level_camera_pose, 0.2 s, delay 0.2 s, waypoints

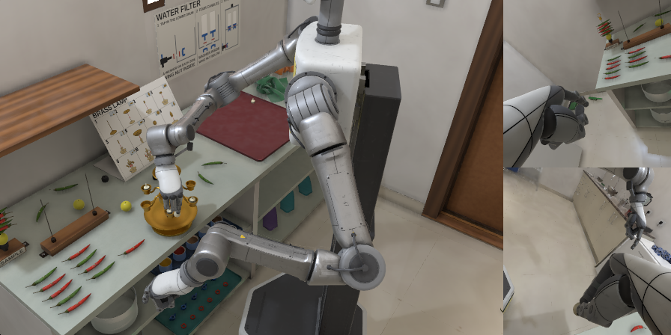R -211 997 1108, 1 100 2, 26 2 -96, 0, tips 17 40 135, 18 55 135, 7 47 71, -11 45 63. L -178 986 732, 0 100 0, 100 0 -3, 0, tips 27 -85 102, 31 -119 131, 6 -43 70, -11 -41 64. Base. Camera 1189, 1 60 80, 100 -2 0
R447749527501600502526502404000t500500500i500500500m500500500r500500500 L456747433500600500600500497000t500500500i500500500m500500500r500500500 B500500500

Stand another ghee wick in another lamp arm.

R420747532500600500525500403000t501508498i500499499m500500501r500499501 L456746433500600500600500497000t500501501i500501500m500501499r500500501
